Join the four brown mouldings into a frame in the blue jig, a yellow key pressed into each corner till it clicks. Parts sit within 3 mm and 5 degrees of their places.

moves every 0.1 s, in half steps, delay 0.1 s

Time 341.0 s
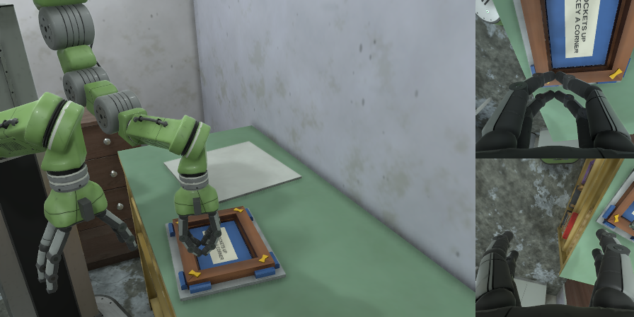C523 R430606399500600500573500569126t518426647i518574647m482574647r482426647e366556441 L473635441500600495600500509000t518507647i518493647m482493648r482507647e421573502

L488522498504538499500t500493496i500512494m500513493r500486494
L490518499504534499500t500497499i500505498m500507497r500493497
L490518499503532499500t500498499i500504498m500506497r500494497
L492516499503526499500t500498499m500506497
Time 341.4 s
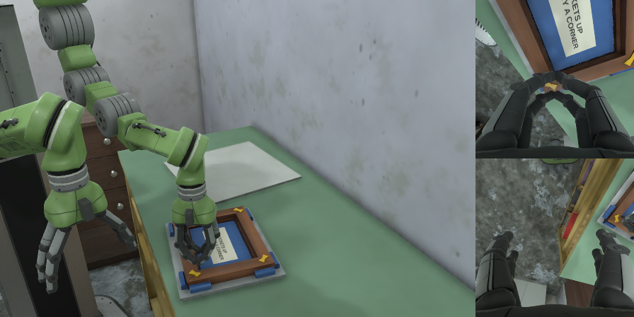C523 R430606399500600500573500569126t518426647i518574647m482574647r482426647e366556441 L471639441499600498599500485000t518506646i518495646m482494647r482505647e421574501

L494514500503520499500i500504498r500494497
L496510501503512499500m500506497
L496508501500508500500r500495497
L496510501
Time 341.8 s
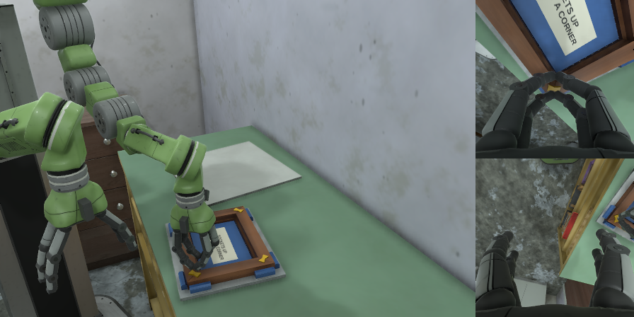C523 R430606399500600500573500569126t518426647i518574647m482574647r482426647e366556441 L471642440500600500595500470000t518507646i518494646m482494647r482506647e421575500

L497510501m500505497
L497510501
L497512501r500495498
L497516501t500498499m500505498
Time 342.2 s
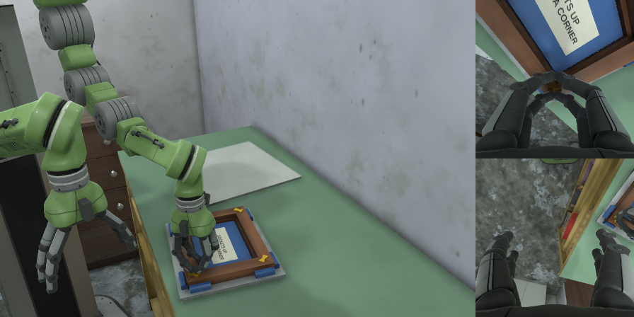C523 R430606399500600500573500569126t518426647i518574647m482574647r482426647e366556441 L470645440499600500595501468000t518507646i518494646m482494646r482506646e421576500

L497520503
L497526503
L497532503
L497536503m500505499
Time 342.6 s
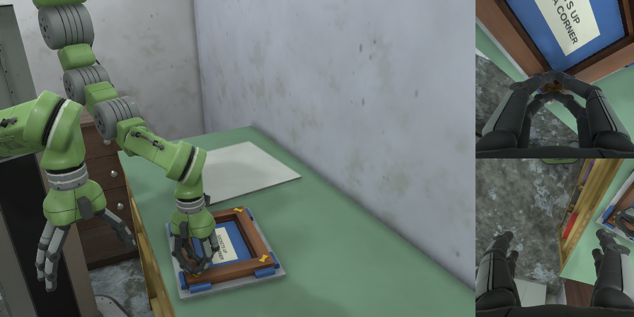C523 R430606399500600500573500569126t518426647i518574647m482574647r482426647e366556440 L471646440500600498595499468000t518507646i518494646m482493645r482505645e421576499

L497538503i500503498r500497499
L495538503
L495540503
hold
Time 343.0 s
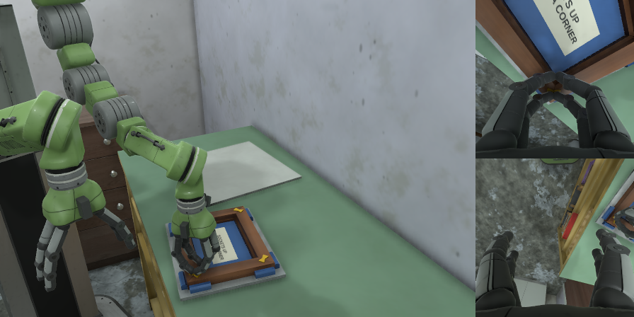C523 R430606399500600500573500569126t518426647i518574647m482574647r482426647e367556440 L471646440500600498595499468000t518507646i518494646m482492644r482505644e422576499

L494538504
hold
Lm500505501
L494536504r500499501
L494524504
L494510504m500504501
L495492503t500504500i500497500m500496502r500506502
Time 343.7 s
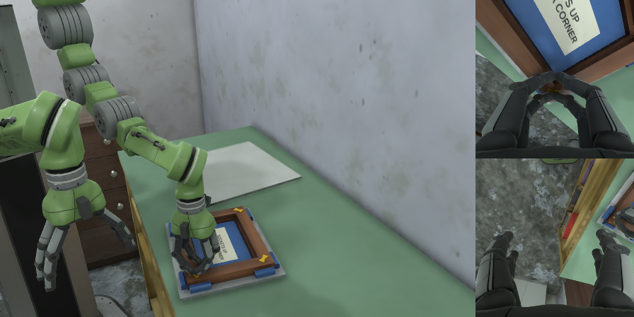C523 R430606399500600500573500569126t518426647i518574647m482574647r482426647e367556440 L471646440500600498595499468000t518507646i518494646m482493644r482505644e421576499

L496476505t500514500i500485501m500483502r500519502
L498454512t500520500i500478501m500475501r500526501
L501440521t500517501i500481501
L505438535t500509500i500489500m500489500r500511500
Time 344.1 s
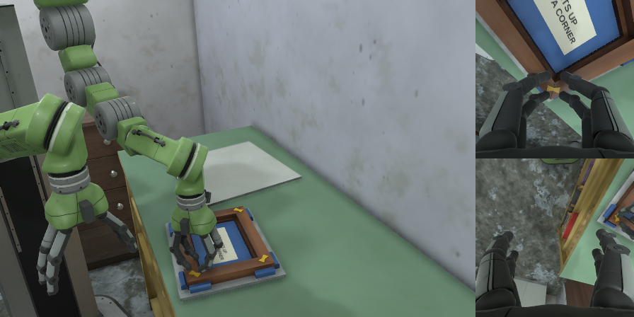C523 R431607398500600500573500569126t518426647i518574647m482574647r482426647e366556440 L471642440499600500595501468022t518520646i518482647m482480646r482520646e420575500

L512442548m500497500r500503500
L517446558
L520452561m500501500r500499500
L521458564
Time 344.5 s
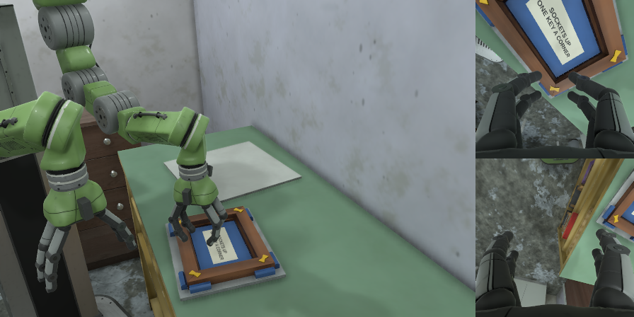C523 R430606399500600500573500569126t518426647i518574647m482574647r482426647e366556441 L473629450500600499595500468041t518529646i518472647m482469646r482531646e420574506

L520462563t500499500m500501500r500498500
L514470555m500501500
L510476541m500501500
L508484528m500501500
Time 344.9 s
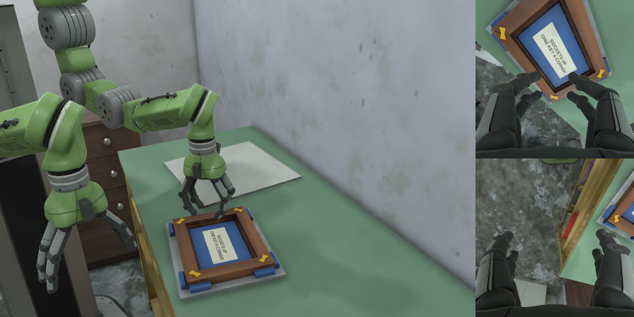C523 R430606399500600500573500569126t518426647i518574647m482574647r482426647e366556440 L478621462500600499595500468041t518528646i518471647m482470646r482529646e420572513

L505490516i500501500m500501500r500499500
Lm500501500
L497498503
hold
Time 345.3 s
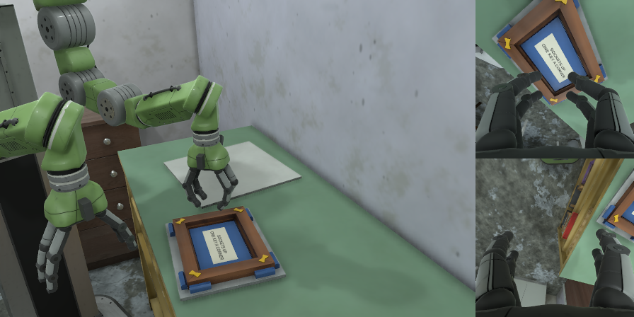C523 R430606399500600500573500569126t518426647i518574647m482574647r482426647e366556440 L479619466500600500595500468040t518528646i518472647m482471646r482528646e420571514

hold
hold
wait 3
L496498499
hold
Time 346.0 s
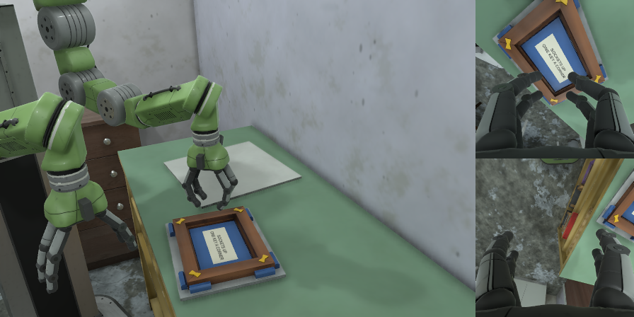C523 R430606399500600500573500569126t518426647i518574647m482574647r482426647e366556440 L479619467500600500595500468040t518528646i518472647m482472646r482528646e420572514

hold
hold
L497500501
hold
hold
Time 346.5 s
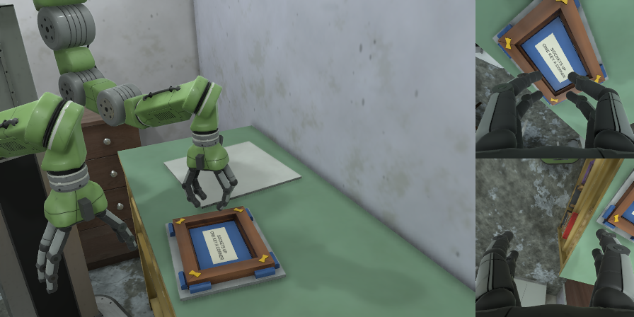C523 R430606399500600500573500569126t518426647i518574647m482574647r482426647e366556440 L479619466499600500595500468040t518528646i518472647m482472646r482528646e420571514

hold
hold
hold
hold
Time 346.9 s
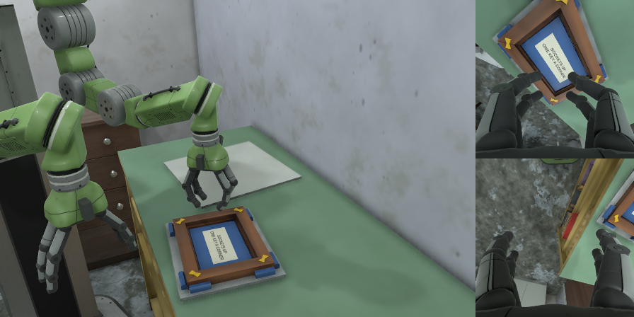C523 R430606399500600500573500569126t518426647i518574647m482574647r482426647e366556440 L479619466500600500595500468040t518528646i518472647m482472646r482528646e420572514

L497498501
hold
hold
hold
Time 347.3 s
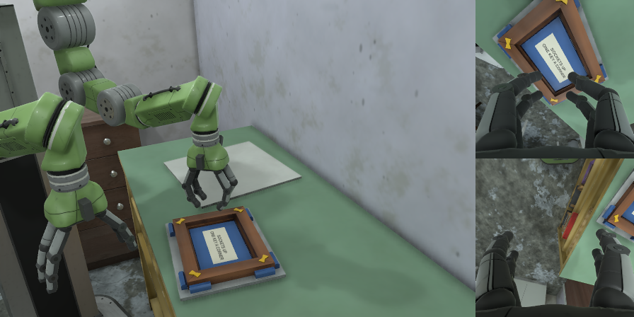C523 R430606399500600500573500569126t518426647i518574647m482574647r482426647e366556440 L479619466500600500595500468040t518528646i518472647m482472646r482528646e420572514

done
